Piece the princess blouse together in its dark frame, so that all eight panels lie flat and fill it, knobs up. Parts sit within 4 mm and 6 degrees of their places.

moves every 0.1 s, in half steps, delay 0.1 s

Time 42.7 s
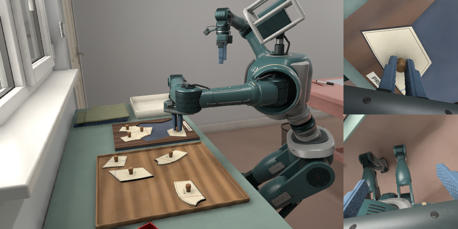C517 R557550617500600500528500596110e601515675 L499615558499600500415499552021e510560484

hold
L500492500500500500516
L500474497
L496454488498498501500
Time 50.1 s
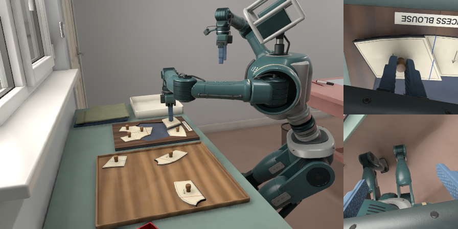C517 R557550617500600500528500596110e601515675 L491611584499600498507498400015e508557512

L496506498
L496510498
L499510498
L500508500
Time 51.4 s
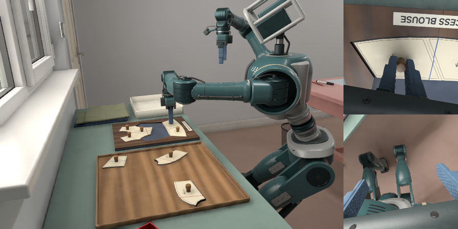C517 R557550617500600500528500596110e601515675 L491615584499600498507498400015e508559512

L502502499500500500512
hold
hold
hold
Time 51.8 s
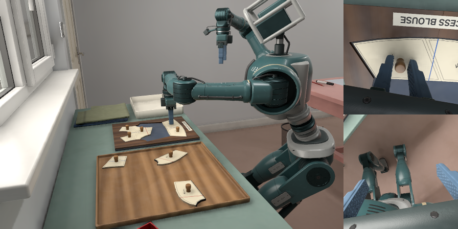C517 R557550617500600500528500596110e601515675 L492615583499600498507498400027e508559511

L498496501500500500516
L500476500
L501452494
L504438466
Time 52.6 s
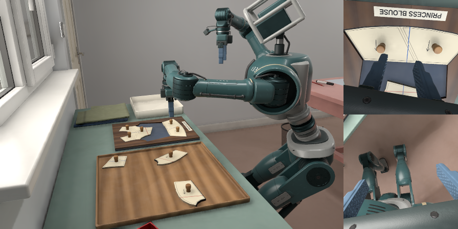C517 R557550617500600500528500596110e601515675 L493602571499600499507499400043e508553499

L510502384500502497500
L510504384
L511504383
L511502386500500500500
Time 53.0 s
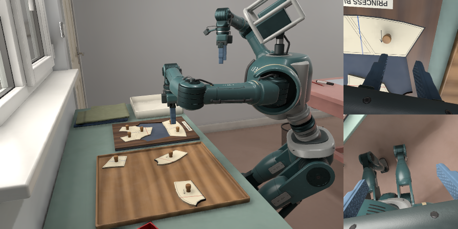C517 R557550617500600500528500596110e601515675 L496602543500600499507499400043e516555469

L511502386e559504401
L510502384e567504405
L508502383e573506413
L510502384e578506422
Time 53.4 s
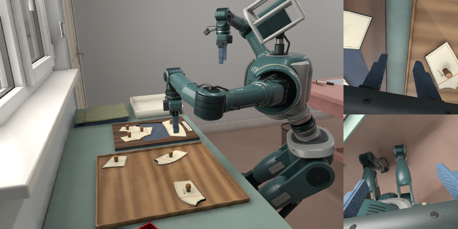C517 R557550617500600500528500596110e601515675 L499602519499600500507500400043e531556449

L511502386
L511502386
L510502382500502500500
L511502383
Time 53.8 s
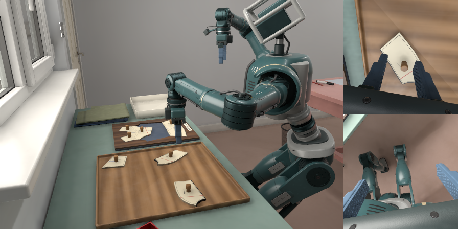C517 R557550617500600500528500596110e601515675 L501603498500600500507500400043e545558438

L510502384
L509502387
L508502383
L510502384
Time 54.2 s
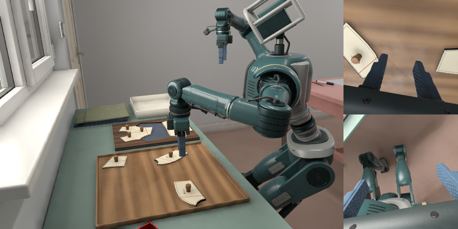C517 R557550617500600500528500596110e601515675 L504603473500600500506500400043e564560429

L511504386
Re501500502 L510506394e549510491
L509508406
L507520435
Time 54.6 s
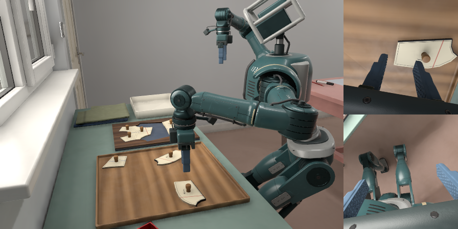C517 R557550617500600500528500596110e601515675 L507604446500600501506501400043e579562426

L504528463
L500520484
hold
hold
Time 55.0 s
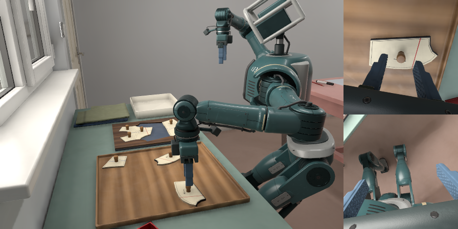C517 R557550617500600500528500596110e601515675 L508608439500600500506500400043e581561426

hold
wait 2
L500500503
hold
L498500501
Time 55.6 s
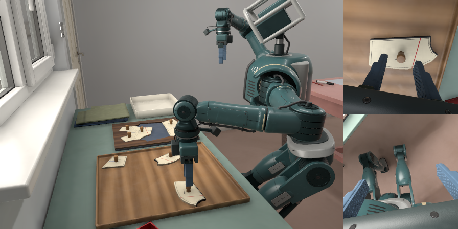C517 R557550617500600500528500596110e601515675 L508608439500600500506500400043e581561426

hold
hold
L500518500
L499534498
L500536497
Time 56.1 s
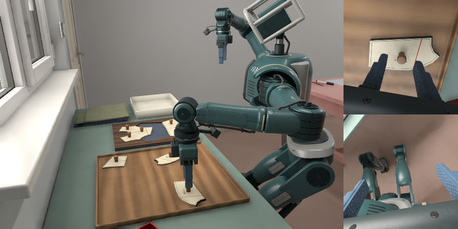C517 R557550617500600500528500596110e601515675 L507612439500600500506500400043e581561426

L502526499
L500514500
hold
hold
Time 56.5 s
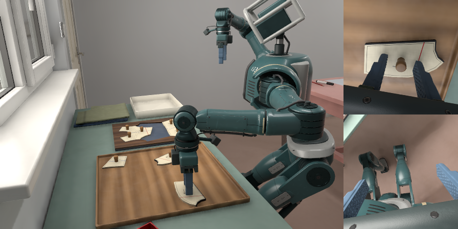C517 R557550617500600500528500596110e601515675 L508616439500600500506500400043e581561426

L500500500498500501460
L500500500498500501460
L500500500500500500460
L500500500500500500467
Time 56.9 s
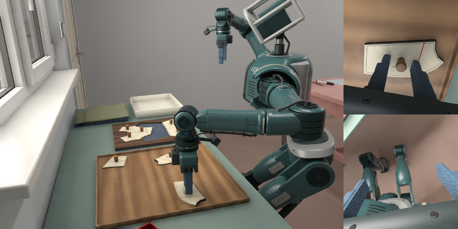C517 R557550617500600500528500596110e601515675 L507616439500600500506500400029e581561426

hold
hold
hold
hold
L500476500
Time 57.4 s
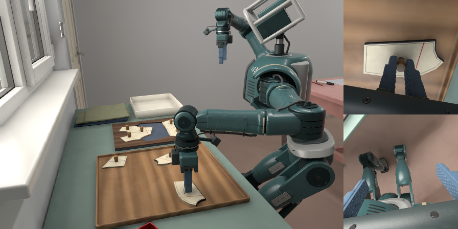C517 R557550617500600500528500596110e601515675 L507616439500600500506500400014e581561426

L499454506500502500500
L491442533500510500500
L482446566502520499500
L475464590502530499500
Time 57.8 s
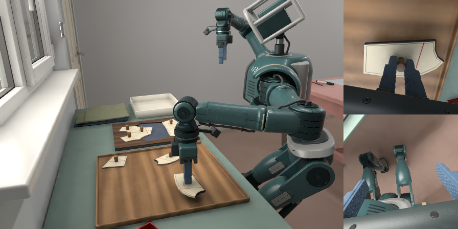C517 R557550617500600500528500596110e601515675 L506606444500600500501500400014e577561426

L472484602500538500500
L472498605500542500500
L470500606500544500500
L472502605500544500500
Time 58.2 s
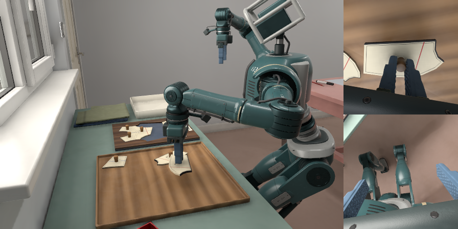C517 R557550617500600500528500596110e601515675 L500603465500600500473500404014e562559430

L472500605500542500500
Re500500500 L470500606501542502500e419490540
L470500606501542502500
L470498606501542502500
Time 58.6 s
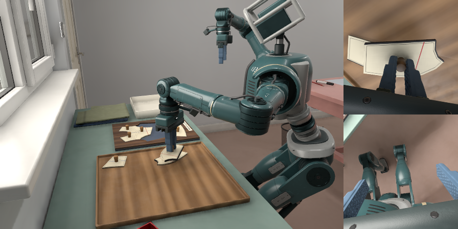C517 R557550617500600500528500596110e601515675 L494603485500600499447499415014e549559435

L472500605500542500500
L472500605500542500500
L472500605500544500500
L472500605501542502500e435490578
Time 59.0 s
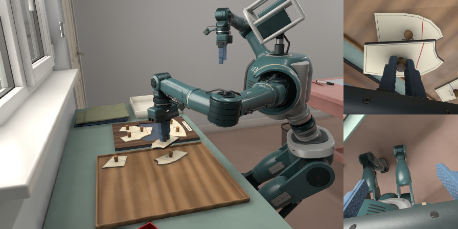C517 R557550617500600500528500596110e601515675 L486603510500600499421499439014e528557452

L472500605501542502500e442488581
L472500605501542502500
L470502604501542502500
L473510597501532502500
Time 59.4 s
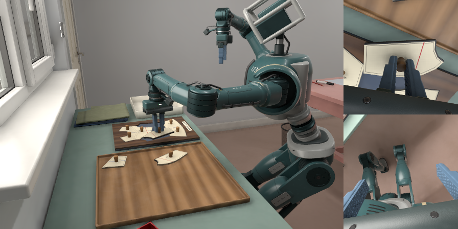C517 R557550617500600500528500596110e601515675 L481603529499600499407499463014e518555465

L477520583501522502500
L486532550
L495538519
L498526504500500500500
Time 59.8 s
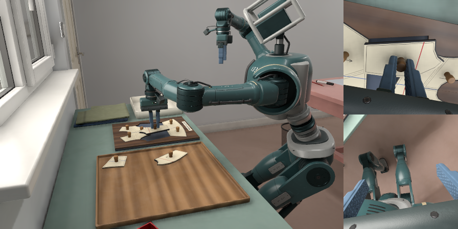C517 R557550617500600500528500596110e601515675 L476607546499600500402499480014e511557480

hold
hold
hold
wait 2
L502500499
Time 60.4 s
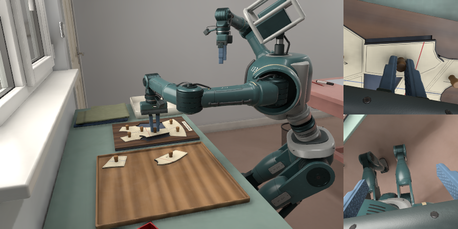C517 R557550617500600500528500596110e601515675 L475610547499600500402499480014e511558481

hold
hold
hold
L502504499
L504510499502500499500
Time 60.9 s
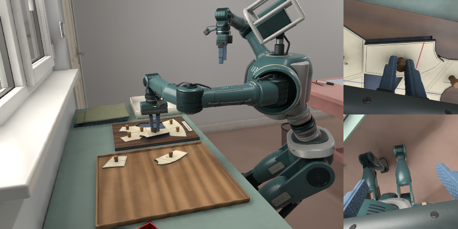C517 R557550617500600500528500596110e601515675 L476611547499600500402499480014e511559481

L503512500
L501510502
L500510500
L500510500
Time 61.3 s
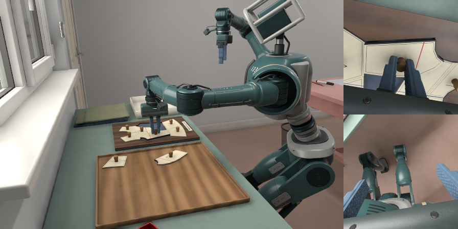C517 R557550617500600500528500596110e601515675 L476613547499600501402500480014e511560480

L502508499
L502506499
L500504497
hold
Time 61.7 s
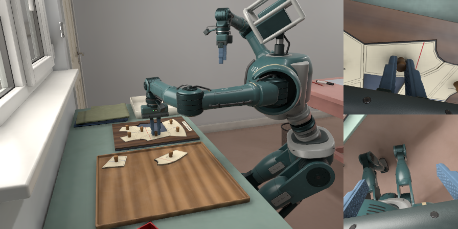C517 R557550617500600500528500596110e601515675 L476615546500600501402500480014e511560480

L500502500
hold
hold
L500500500500500500512
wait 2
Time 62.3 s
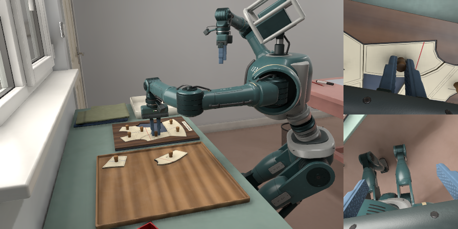C517 R557550617500600500528500596110e601515675 L476615546500600500402500480020e511560480

hold
L500496500500500500516
L500480500
L501460494
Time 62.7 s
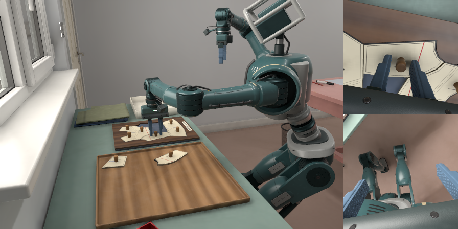C517 R557550617500600500528500596110e601515675 L476615546500600500402500480035e511560480

L506444475
L508440450
L512460426
L517486409
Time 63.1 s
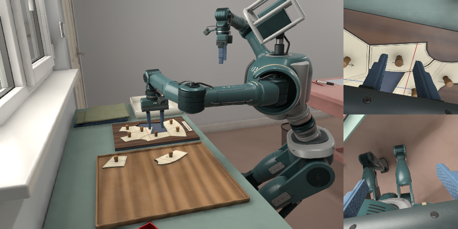C517 R557550617500600500528500596110e601515675 L478603539499600501402499480042e515556472

L518502401499502498500
L518504401
L518506401
L517506404e556502429
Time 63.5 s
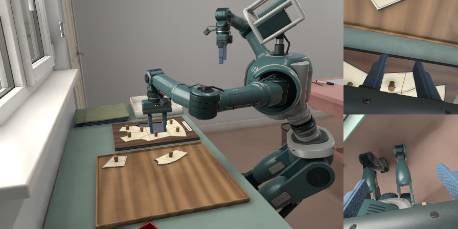C517 R557550617500600500528500596110e601515675 L482603519500600500402500481042e525557455

L517508409e557500436
L514512419
L510522446
L504528473
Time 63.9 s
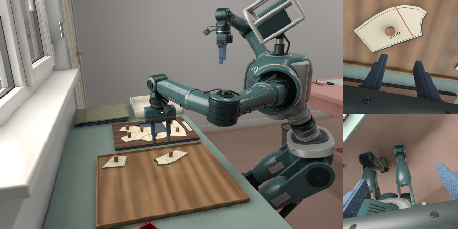C517 R557550617500600500528500596110e601515675 L485604502500600501402500481042e534557445

L501520489
hold
L500500500
hold
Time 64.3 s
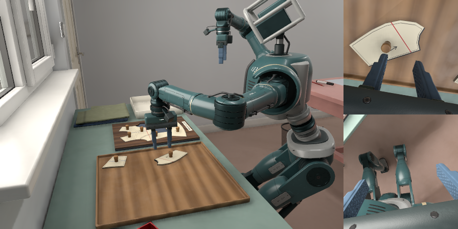C517 R557550617500600500528500596110e601515675 L486608498500600500402500481042e536559443

hold
hold
L509500498
L519500495
L531504491
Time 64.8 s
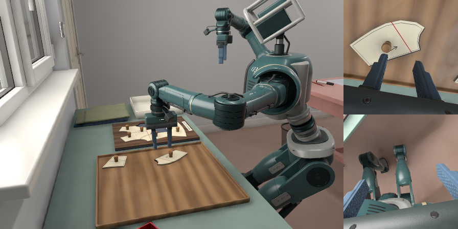C517 R557550617500600500528500596110e601515675 L487608498500600500402500481042e538559442

L535510490
L528522493
L513530497
L504530499
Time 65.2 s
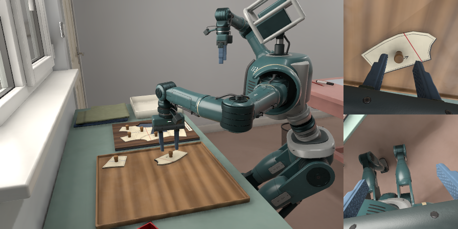C517 R557550617500600500528500596110e601515675 L493612496500600500402500481042e542560439

L500522500
L500512500
hold
hold
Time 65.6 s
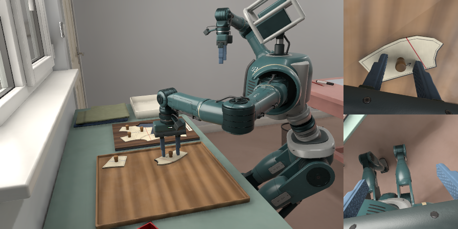C517 R557550617500600500528500596110e601515675 L494616496500600500402500481042e542561439

L500500500498500501460
L500500500498500501460
L500500500500500500462
hold
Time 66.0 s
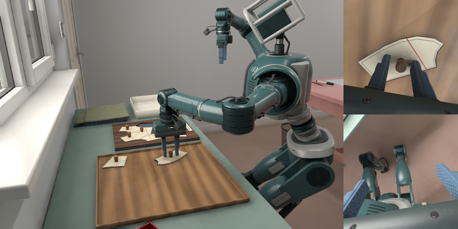C517 R557550617500600500528500596110e601515675 L494616496500600500402500481024e542561439

hold
hold
hold
hold
L498476501
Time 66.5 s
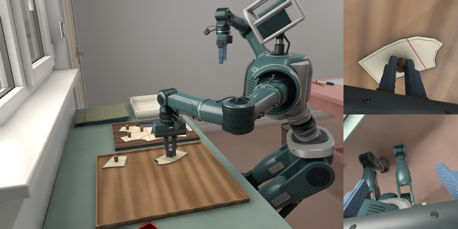C517 R557550617500600500528500596110e601515675 L494616496500600500402500481014e542561439

L498452507500502500500
L490442536500508500500
L481448569500514500500
L473468594500522500500e429482565
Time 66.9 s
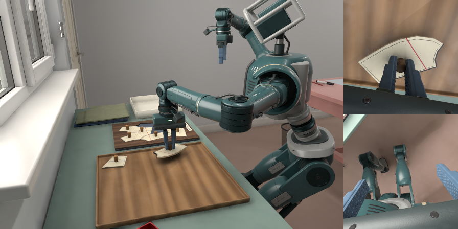C517 R557550617500600500528500596110e601515675 L492606501500600500401500485014e535558444

L470488604500526500500e430486572
L470498609500528500500e432492581
L470502609500530500500e438494586
L470500609501530502500
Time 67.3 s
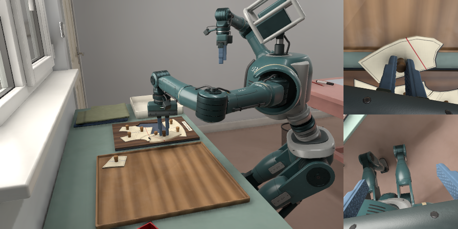C517 R557550617500600500528500596110e601515675 L485603523500600500400500504014e520556461

L471500608501528502500
L471500608501528502500
L470500606501528502500
L469500608501530502500
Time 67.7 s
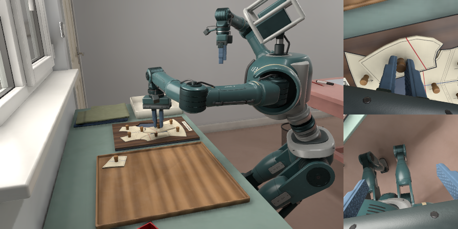C517 R557550617500600500528500596110e601515675 L478603546500600500403500525014e511555483

L469500608501530502500
L469500608501528502500
L472502605501526502500
L473512597501522502500
